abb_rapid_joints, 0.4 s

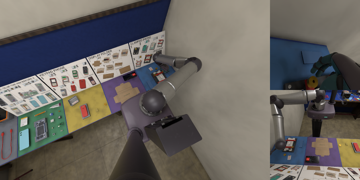R joints 71 94 55 81 66 -86 -34, 394 -386 59, -2 -3 -100, -60 -80 3, 39, tips 15 20 125, 24 74 125, 6 74 125, -10 41 63, -22 40 58. Torso joints 875. Base. Camera -6 129 932, 33 -14 -93, -39 -92 0
MoveAbsJ [71.4,94.0,55.2,80.9,66.0,-86.0,-34.1], vmax, fine, tool0;
g_MoveTo 39.1;
Set_thumb [14.9,20.0,124.7];
Set_index [24.2,74.1,125.1];
Set_middle [6.4,74.0,125.2];
Set_ring [-10.0,40.9,63.4];
Set_little [-21.7,39.7,58.3];
Set_torso [874.6];
Set_base [0.0,0.0,0.0];

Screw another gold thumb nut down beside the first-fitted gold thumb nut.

MoveAbsJ [82.0,84.8,42.5,99.9,34.6,-52.9,-57.3], vmax, fine, tool0;
g_MoveTo 39.4;
Set_thumb [15.0,20.1,124.8];
Set_index [24.3,74.9,124.7];
Set_middle [6.6,74.5,125.0];
Set_ring [-10.0,40.9,65.4];
Set_little [-21.5,38.6,59.7];
Set_torso [875.5];
Set_base [-0.1,0.1,0.0];
